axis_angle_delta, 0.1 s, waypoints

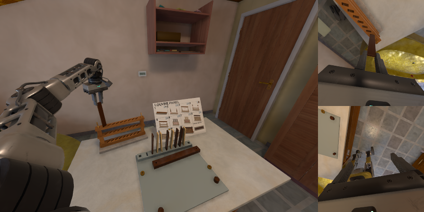R 320 -220 411, 0 0 -100, 0 -100 0, 110. L 334 696 341, -4 17 -99, -98 -18 0, 24. Base. Head 39 25. Camera 112 58 584, 70 57 -42, 63 -78 0

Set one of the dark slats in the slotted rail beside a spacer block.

right position: 0.0 0.1 0.0
left position: 0.0 0.0 -5.2; rotation: 0.67 0.02 0.74 1.1; gripper: 1.7
base: 0.0 0.0 0.0
head: -0.2 0.1
